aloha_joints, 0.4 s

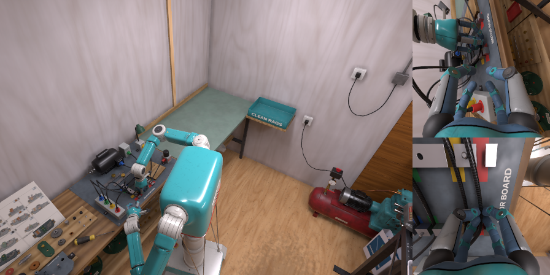R joints 80 32 -89 102 79 -72 -30, 391 -70 885, 1 1 -100, -46 89 0, 9, tips 0 -11 123, 11 0 123, 0 11 124, -11 0 123. L joints 9 42 -36 131 -131 42 -132, 357 83 940, 42 -80 -43, -86 -19 -48, 28, tips 0 21 123, 21 0 123, 0 -21 123, -20 0 124. Torso joints 495. Base. Camera -237 777 2226, 17 -74 -65, -96 -26 4
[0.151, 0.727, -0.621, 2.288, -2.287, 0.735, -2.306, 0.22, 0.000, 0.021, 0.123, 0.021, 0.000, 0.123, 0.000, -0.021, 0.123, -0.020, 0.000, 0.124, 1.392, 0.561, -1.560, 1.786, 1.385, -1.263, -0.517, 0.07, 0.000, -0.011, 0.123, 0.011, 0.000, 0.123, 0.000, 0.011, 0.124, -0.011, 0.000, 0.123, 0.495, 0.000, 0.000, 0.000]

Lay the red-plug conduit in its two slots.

[0.183, 0.705, -0.634, 2.263, -2.253, 0.749, -2.338, 0.22, 0.000, 0.020, 0.123, 0.021, 0.000, 0.123, 0.000, -0.021, 0.123, -0.021, 0.000, 0.123, 1.383, 0.595, -1.561, 1.821, 1.377, -1.261, -0.485, 0.00, 0.000, 0.000, 0.117, -0.005, 0.000, 0.114, 0.000, -0.006, 0.114, 0.005, 0.000, 0.115, 0.495, -0.002, -0.001, 0.016]
